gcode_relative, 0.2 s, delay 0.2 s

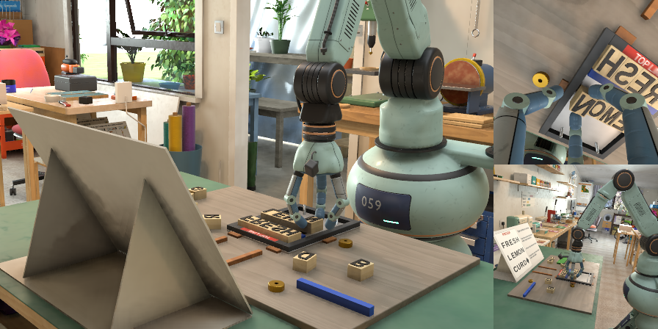R 392 65 53, 0 3 -100, 1 -100 -3, 40, tips 0 -28 147, 25 14 147, -24 14 147. Base. Camera 1264 735 412, -69 -68 -23, -70 71 2

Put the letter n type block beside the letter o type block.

G91 G1 X-0.1 Y0.3 Z-4.0 A0.0 B0.0 C0.0 S43.8
M100 (thumb) 0.0 -5.1 -0.2
M100 (index) 3.8 2.8 -1.0
M100 (middle) -4.1 2.7 -0.2
